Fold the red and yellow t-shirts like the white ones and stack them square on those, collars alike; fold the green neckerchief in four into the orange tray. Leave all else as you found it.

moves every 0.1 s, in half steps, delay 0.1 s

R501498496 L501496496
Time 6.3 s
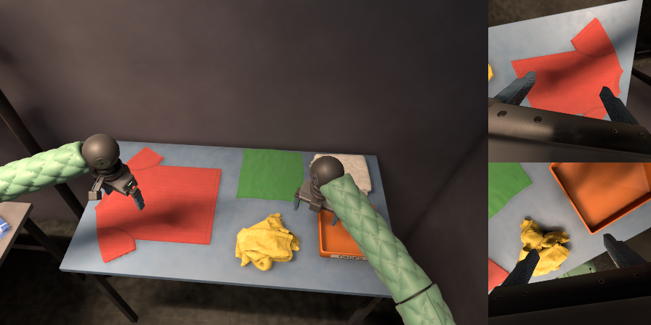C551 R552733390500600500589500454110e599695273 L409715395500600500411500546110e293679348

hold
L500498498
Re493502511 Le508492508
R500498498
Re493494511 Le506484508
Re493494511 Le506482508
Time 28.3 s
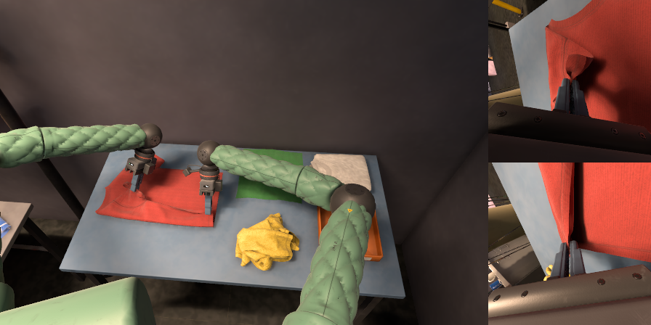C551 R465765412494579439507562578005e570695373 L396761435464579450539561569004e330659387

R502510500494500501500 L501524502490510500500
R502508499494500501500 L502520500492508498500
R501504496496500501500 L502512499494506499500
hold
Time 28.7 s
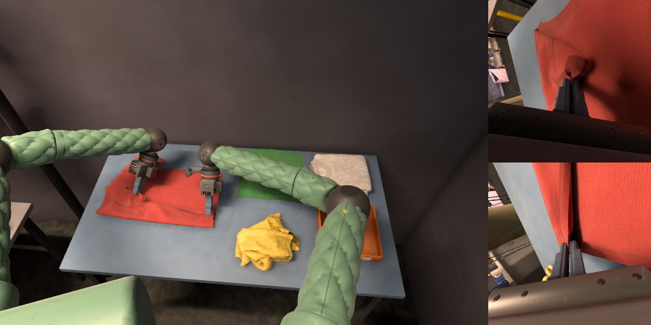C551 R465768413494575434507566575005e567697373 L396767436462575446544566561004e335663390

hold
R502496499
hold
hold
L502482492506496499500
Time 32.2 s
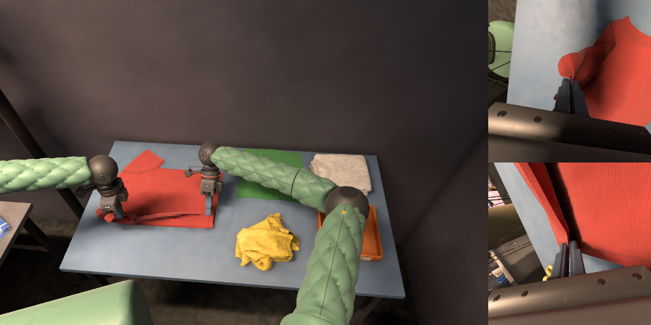C551 R465768413494575434507567574005e567698373 L393750402498599489495510599004e290651355

L505500530484522508500
L503500530484524508500
L505502530482524508500
L504504532482524508500
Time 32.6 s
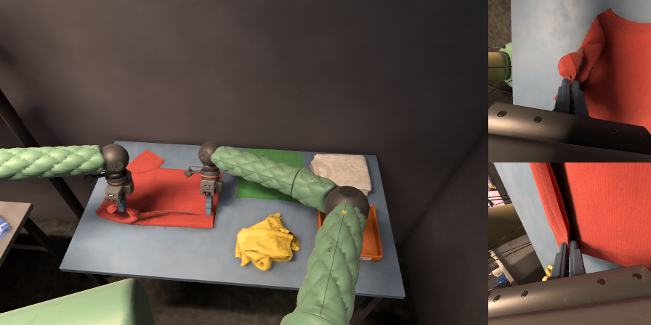C551 R465768413494574434507567574005e567697374 L394751410488597478513524596004e298650364

L506508534482522508500
L506512534480522507500e563508553
L506516534480522505500
L505520536480520505500
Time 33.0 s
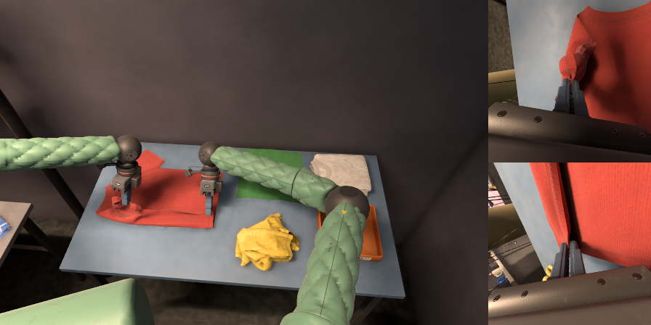C551 R465768413494575434507567574005e567698373 L395753417479592466527539588004e309651373

L504524534478520505500
L504526532480518505500
L504526532481516503500
L504528532481516503500
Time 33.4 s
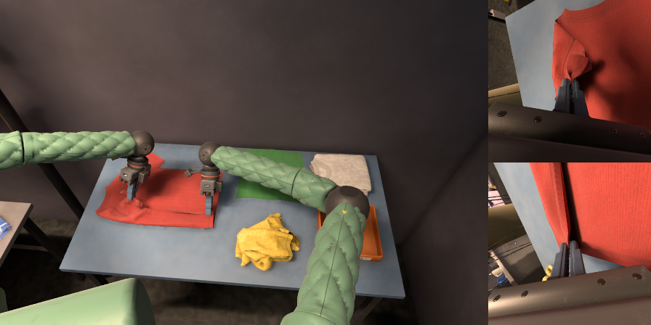C551 R465768413494574434507567574005e567698374 L395759426470585456537553576004e321655382

L504530532483514504500e569536538
L505530528484512504500e569538536
L505522522487510503500e555534526
L503514511492506500500e541526518
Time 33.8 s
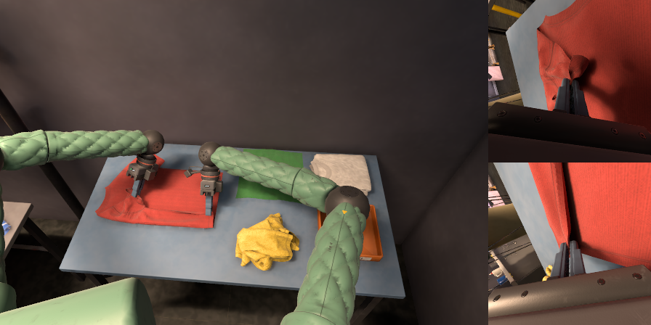C551 R465768413494574434507567574005e567697373 L396766433463577448543564564004e332661388

L501506504
hold
hold
hold
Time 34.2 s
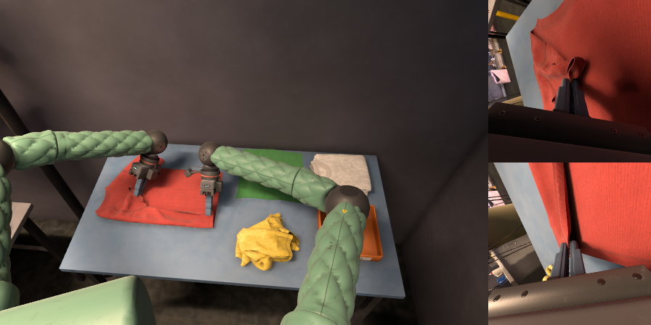C551 R465768413494575434507567574005e567697373 L396768435462575446545566560004e335663390

R502498500 L505498505
R501500502 L505498512
R501502502 L507498512
L506498510
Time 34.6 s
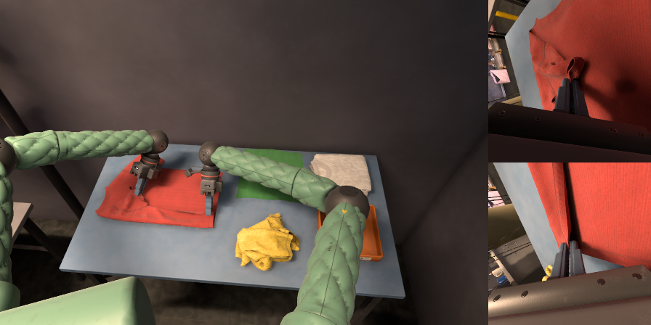C551 R465768413494574434507567574005e567697374 L397769436462575446545566560004e337663390

hold
hold
hold
R502494499500500500509 L502492499500502502510
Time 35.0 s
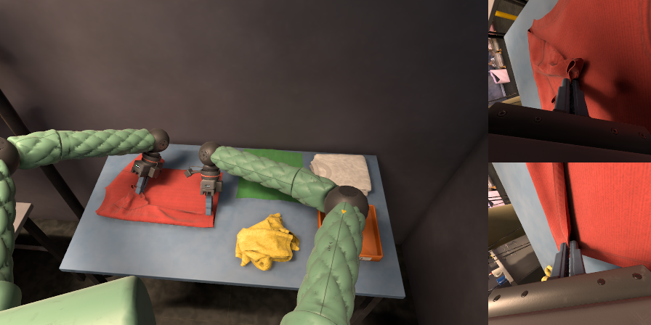C551 R465768413494574434507567574005e566697374 L398769438462575446545566560004e338664391

R502492499500500500517 L502490499500500502518
R500490498 L502490499500500500500
R500492498500500500505 L500490498500500500512
R500492500 L502490499
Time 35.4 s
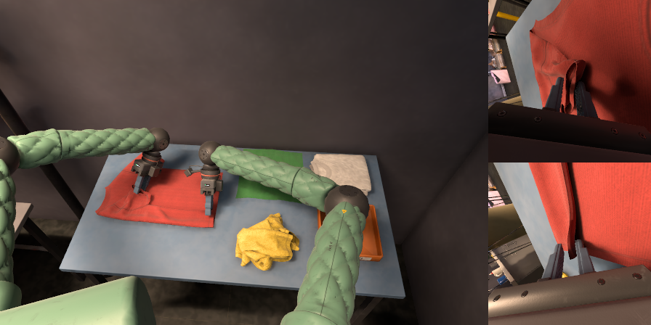C551 R465767413494574434507567574024e566697374 L398768438461575446545566560024e338663391

R501494502 L506494501
R504494509502500500500 L512494509502500499500
R504496517504500499500 L520492517505500495500
R505494530509500498500 L528490528508500492500
